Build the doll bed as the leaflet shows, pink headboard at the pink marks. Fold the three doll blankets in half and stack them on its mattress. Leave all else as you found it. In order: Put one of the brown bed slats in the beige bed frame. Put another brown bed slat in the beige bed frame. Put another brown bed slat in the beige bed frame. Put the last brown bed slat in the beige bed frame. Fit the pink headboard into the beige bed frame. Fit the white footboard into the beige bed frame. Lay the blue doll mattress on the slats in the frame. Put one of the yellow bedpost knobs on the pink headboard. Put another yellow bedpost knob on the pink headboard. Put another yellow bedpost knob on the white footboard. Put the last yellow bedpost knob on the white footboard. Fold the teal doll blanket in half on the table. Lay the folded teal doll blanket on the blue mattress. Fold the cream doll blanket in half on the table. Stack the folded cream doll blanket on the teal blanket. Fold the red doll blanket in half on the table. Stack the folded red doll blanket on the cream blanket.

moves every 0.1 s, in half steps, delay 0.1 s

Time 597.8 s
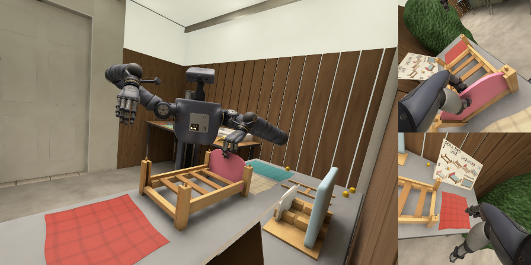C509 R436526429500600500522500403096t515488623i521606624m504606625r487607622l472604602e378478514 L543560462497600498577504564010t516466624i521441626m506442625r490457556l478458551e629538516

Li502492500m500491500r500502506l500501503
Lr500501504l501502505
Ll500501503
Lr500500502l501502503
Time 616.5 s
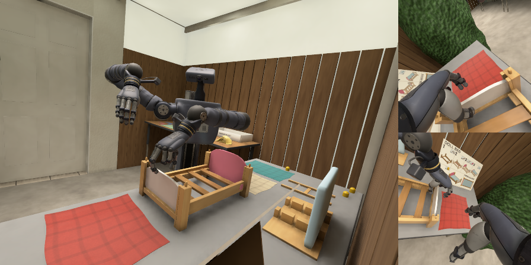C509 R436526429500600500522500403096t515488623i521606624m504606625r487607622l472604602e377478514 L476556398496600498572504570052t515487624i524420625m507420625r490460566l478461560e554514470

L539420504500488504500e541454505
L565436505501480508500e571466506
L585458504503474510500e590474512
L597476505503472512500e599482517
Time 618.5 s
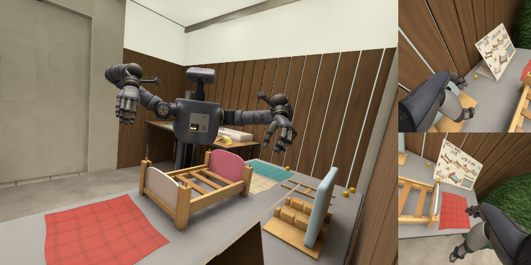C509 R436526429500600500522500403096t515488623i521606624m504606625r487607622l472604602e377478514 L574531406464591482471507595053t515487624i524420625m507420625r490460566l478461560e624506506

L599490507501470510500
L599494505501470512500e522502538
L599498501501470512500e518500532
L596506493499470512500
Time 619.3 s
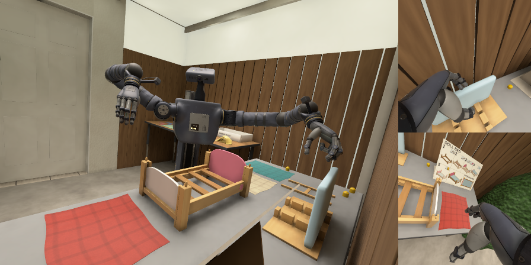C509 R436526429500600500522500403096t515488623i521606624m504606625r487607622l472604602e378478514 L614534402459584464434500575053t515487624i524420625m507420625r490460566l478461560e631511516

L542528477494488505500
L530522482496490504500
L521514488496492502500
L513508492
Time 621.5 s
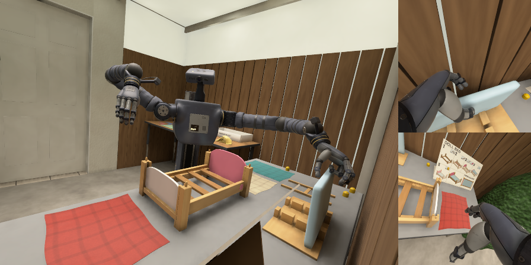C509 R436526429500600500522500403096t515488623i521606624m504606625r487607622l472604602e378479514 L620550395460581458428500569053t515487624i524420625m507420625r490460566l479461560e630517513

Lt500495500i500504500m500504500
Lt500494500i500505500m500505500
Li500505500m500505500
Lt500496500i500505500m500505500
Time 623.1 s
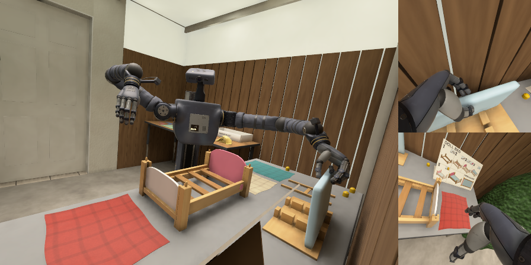C509 R436526429500600500522500403096t515488623i521606624m504606625r487607622l472604602e378479514 L619551395459581458428500569025t515483624i524444626m507443625r490460566l479461560e630517513

Lm500505500
Lt500495500i499500500m500501500
Lt501482498i498505498m499505497r500500499l500500499
Lt503469493i497511495m499510494r500500497l501500497
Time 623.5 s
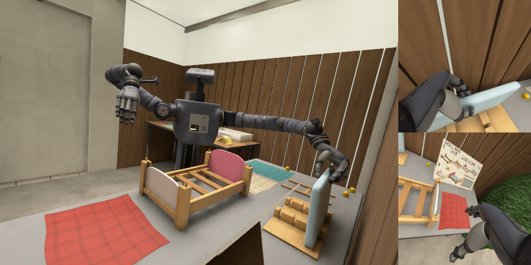C509 R436526429500600500522500403096t515488623i521606624m504606625r487607622l472604602e378479514 L619551395459581458428500569022t515483624i523447625m507447625r490460566l479461560e630517513

Lt504462488i496516492m498515491
Lr500500497l501499497
Lt503464488i496519492m497517491r500500497l500500498
Lt503465488m496515492l500500498
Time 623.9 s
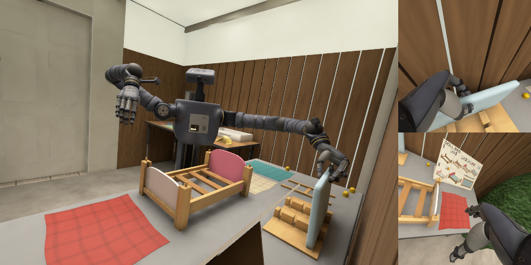C509 R436526429500600500522500403096t515488623i521606624m504606625r487607622l472604602e378479514 L619551395459581458428500570013t515477624i522450624m508449624r490460562l479460556e630517513

Lr500500497l500500498
L502502500500498502500m498515491l500499498
L502498500
L500490500r500499498l500499498
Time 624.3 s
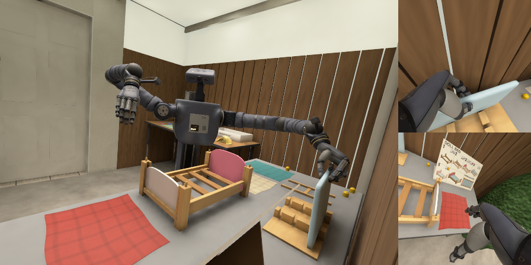C509 R435526429500600500522500403096t515488623i521606624m504606625r487607622l472604602e378479514 L619550395459581458428499569011t514476624i522450625m506450624r490460559l479460554e630517513

L500478500t503470489i497515492m499513492r500499498
L500466500t502476493i498512494m499510494r500499498l500499498
L500460500
L500456500t503476493i497510495r499499499
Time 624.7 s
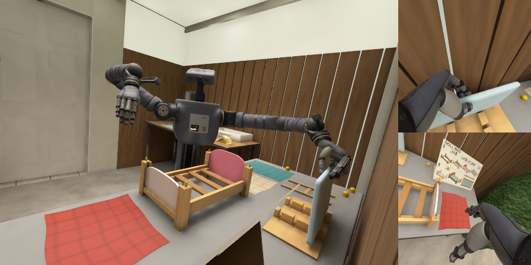C509 R436526429500600500522500403096t515488623i521606624m504606625r487607622l472604602e378479514 L620545395459581458428499569012t514477624i522450625m504450624r491459557l478458552e629515513

L500458500i498512495m502510495
L500468500t503474492i498514494r499499499
L500478500t502471491i497515493m500512493r500499499
L500486500t502468489i497517492m496514491
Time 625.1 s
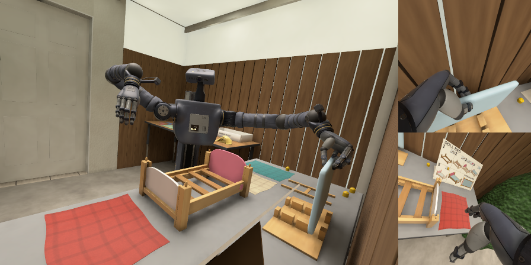C509 R436526429500600500522500403096t515488623i521606624m504606625r487607622l472604602e378479514 L620537395459581458428499569012t515476624i523450625m509449625r490458556l478458551e629512512

L500492500t502469490i496515493
Lt502476493i497511495m497511494
Lr500499500
Li499512494
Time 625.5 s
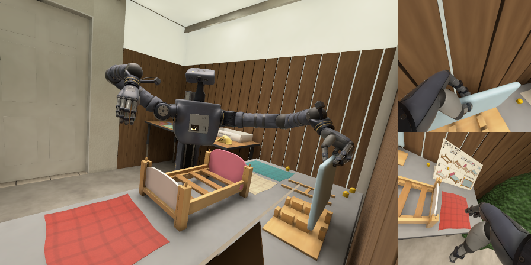C509 R436526429500600500522500403096t515488623i521606624m504606625r487607622l472604602e378479514 L620536395459581458428499569012t514476624i522450625m506449625r490457556l478458551e629512512

hold
L498492500
L498482502t503476493i496510496
L496468502
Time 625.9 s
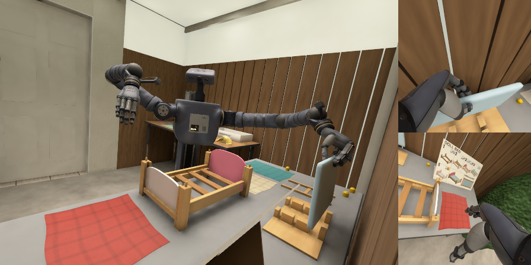C509 R436526429500600500522500403096t515488623i521606624m504606625r487607622l472604602e378479514 L619535395459581458428499569012t514477624i524451625m506449625r490457556l478458551e629511512

L492460503e496478498
L478456501i497513494
L464456500502502502500t503475492m499512493
L450460500504502504500t503471491i498516493m499513492
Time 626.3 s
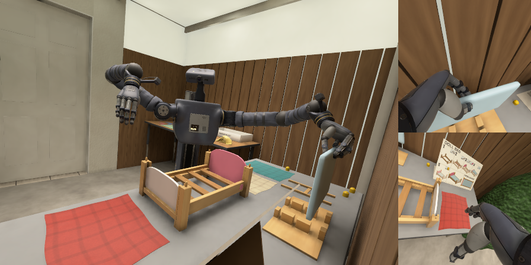C509 R436526429500600500522500403096t515488623i521606624m504606625r487607622l472604602e378479514 L616526395459581458428499569012t514476624i521450625m506449625r490457556l478458551e627507511

L441462497504500504500t504468488i498517491m499514491
L437466495504500504500t504466488i498519491m499515491
L435468497504502504500
L435468497504502504500i496516492e478474480
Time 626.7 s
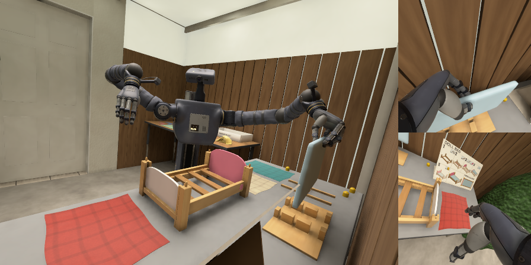C509 R436526429500600500522500403096t515488623i521606624m504606625r487607622l472604602e378479514 L603518395456581461428495570011t514476624i523451625m505450625r490457556l478458551e623503506

L435468497505502506500t503469489i496513493m499513492e476472481
L435468497505502506500t502475493i496508496m500509495
L435472497505502506500t503476493i498510496
L433476498507502507500t503472491i500515493m498511493
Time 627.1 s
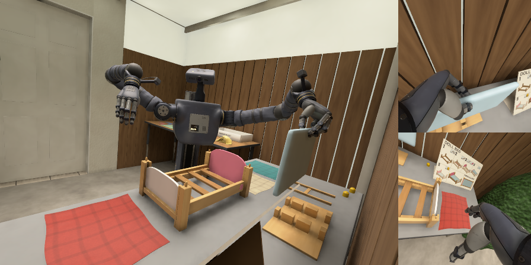C509 R436526429500600500522500403096t515488623i521606624m504606625r487607622l472604602e378479514 L589511394453580464430490570012t514476624i520450625m507450625r490457556l478458551e617497501

L434480500511502509500t503469490m498514492
L432484502514502513500t503471490i496513494
L432490504516500516500t503475493i496508496m499511494e467484478
L436498503518500516500t504475493m501510495e465484476
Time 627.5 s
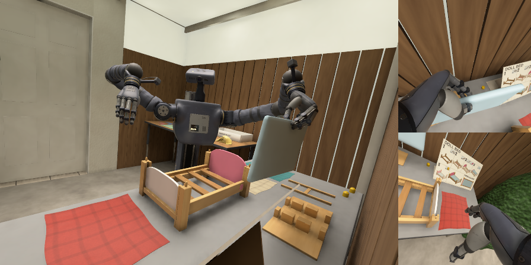C509 R436526429500600500522500403096t515488623i521606624m504606625r487607622l472604602e378479514 L574508395446579472432478570012t513477624i525452625m504449625r490457556l478458551e610494495

L440502505518502518500t504472491i496510495m501511494
L444506506518502518500t504469489i496514493m500513492
L451510508518500518500t505466487i495516492m498516490
L455512507518500518500t504469489i497515493m498514491
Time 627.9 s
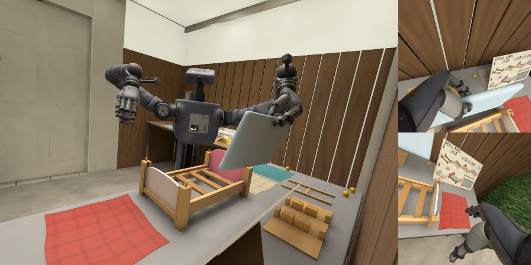C509 R436526429500600500522500403096t515488623i521606624m504606625r487607622l472604602e378479514 L560508396435574482436460566012t514476624i521450625m505449625r490457556l478458551e604493490

L457514507518502518500t503477493i498513494m500510494
L459514509520502518500t503473491m499512493
L459516509520502518500t503474492
L459516509518500518500t503476493m501509495
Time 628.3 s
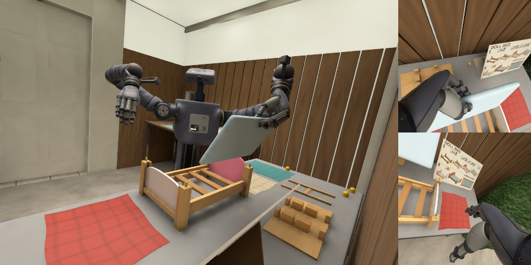C509 R436526429500600500522500403096t515488623i521606624m504606625r487607622l472604602e378479514 L550511398426567493443443559012t514476624i520449625m504449625r490457556l478458551e599496486

L461518509518500518500t503475492i499515493m501510494
L463520508518502518500t503471490i499516492m500512493
L467524508518502518500t503468489m498514492
L471530507520500518500t505466487i494513494m498516490
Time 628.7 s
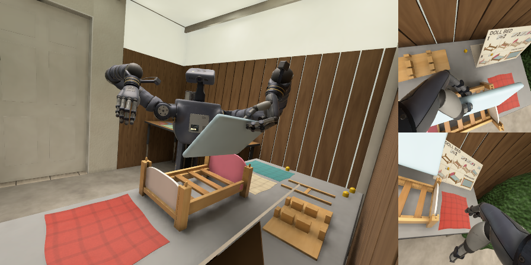C509 R436526429500600500522500403096t515488623i521606624m504606625r487607622l472604602e378479514 L541515400417556502453428551012t513476624i525451624m506449625r490457556l478458551e596500483

L477532507520500518500t505473492i496510496m499512493
L481538508518500518500t505476493i496508497m499511494e499524492
L487542508518500518500
L493542507518500518500t504472491i496512494
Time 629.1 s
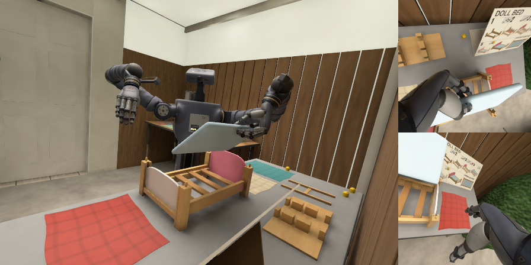C509 R436526429500600500522500403096t515488623i521606624m504606625r487607622l472604602e378479514 L536522402411544509463416539012t514477624i523450625m503450624r490457556l478458551e595505481

L495538507516500514500t504469490i496515493m502512494
L495532507511500511500t504466487i496517491m502513492
L494524505509500509500i497518491m500514492
L496518504507500507500t503470489i497516492
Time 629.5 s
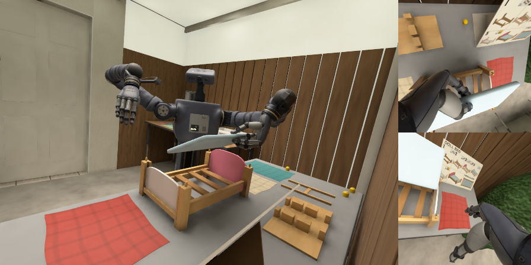C509 R436526429500600500522500403096t515488623i521606624m504606625r487607622l472604602e378479514 L535530404407533513472409530012t514476624i522450625m508449625r490457556l478458551e596512480

L498510502505500506500t503476493i497511495m497511494
L500506500i497510496
Lt504476493m499510494
Li497511495m503509495
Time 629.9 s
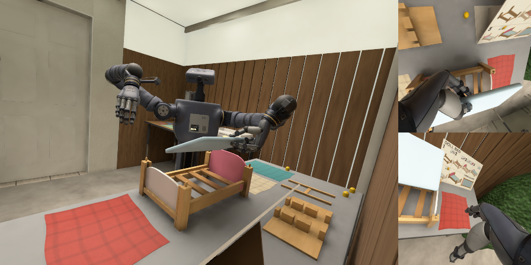C509 R436526429500600500522500403096t515488623i521606624m504606625r487607622l472604602e378479514 L534532404406530514475407527012t513477624i524451625m502450625r490457556l478458551e596513480

hold
hold
L500506500502500500500
L500512502504500502500
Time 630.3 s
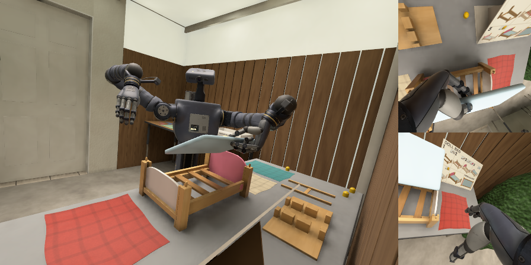C509 R436526429500600500522500403096t515488623i521606624m504606625r487607622l472604602e378479514 L534532404406530514475407527012t513477624i525451625m508449625r490457556l478458551e596513480

L500520502504500504500
L502526500505500506500
L502536500505500506500t505475493m498511495
L502542500507500507500
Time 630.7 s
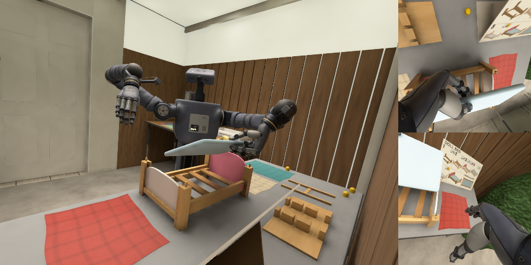C509 R436526429500600500522500403096t515488623i521606624m504606625r487607622l472604602e378479514 L534537404405527515477406524012t513477624i525451625m508449625r490457556l478458551e596517480

L502546500509500507500
L500548500509502509500
L500550500509502509500m496511493
L500550500509500507500e494526499
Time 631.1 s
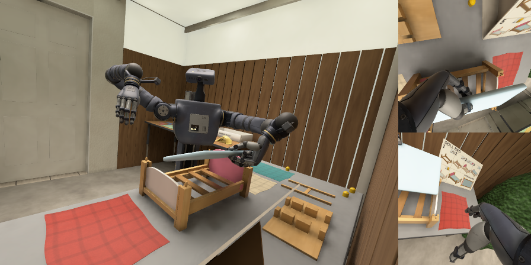C509 R436526429500600500522500403096t515488623i521606624m504606625r487607622l472604602e378479514 L534547404404520517483403518012t514477624i525451625m509449626r490457556l478458551e595524479

L500548502509500507500t506475492e496522502
L502550502507500507500t506472492m501509495
L502548500507500507500t506469490i495513494m502510495
L500548500507500505500t505466488i494515493m501511494
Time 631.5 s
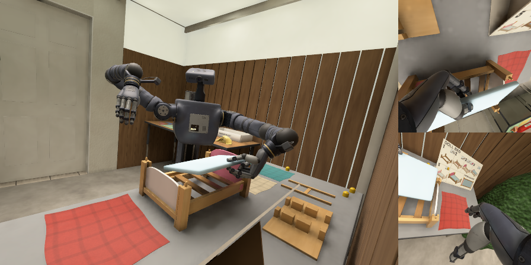C509 R436526429500600500522500403096t515488623i521606624m504606625r487607622l472604602e378479514 L535558404403514518488401513012t515477624i525451625m505450624r490457556l478458551e593530478

L500548500504500504500t505470490i495514494
L500550500504500504500t504475492i495512494m497510494
L500550500
L500548500502500502500
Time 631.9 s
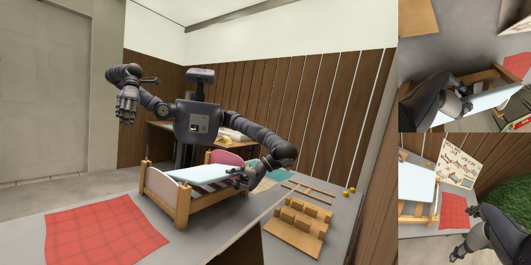C509 R436526429500600500522500403096t515488623i521606624m504606625r487607622l472604602e378479514 L535568404402510519492401509012t515476624i523450625m506449625r490457556l478458551e590536478

L500544500502500502500m500509496
L500538500502498502500
L500530502
L500524502502500502500t504474492i497514494m499511494
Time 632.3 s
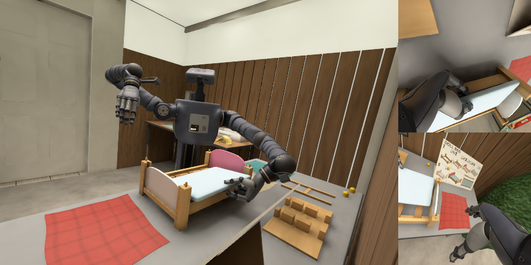C509 R436526429500600500522500403096t515488623i521606624m504606625r487607622l472604602e378479514 L535577404402508519493401507012t515476624i523449625m507449625r490457556l478458551e588540478

L500516500t503476493m498510494
L500510498
L500504500m497510494
hold
